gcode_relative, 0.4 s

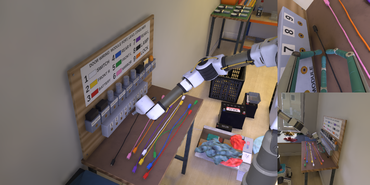R 703 -293 15, 32 -63 -71, -32 63 -71, 14, tips 0 -13 200, 12 7 199, -11 6 200. Base. Camera 268 869 1025, 29 -76 -58, -93 -36 0

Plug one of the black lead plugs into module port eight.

G91 G1 X-0.3 Y-0.4 Z-2.6 A0.0 B0.0 C0.0 S0.0
M100 (thumb) 0.0 7.9 0.0
M100 (index) -5.5 -3.5 0.8
M100 (middle) 7.3 -4.3 0.0
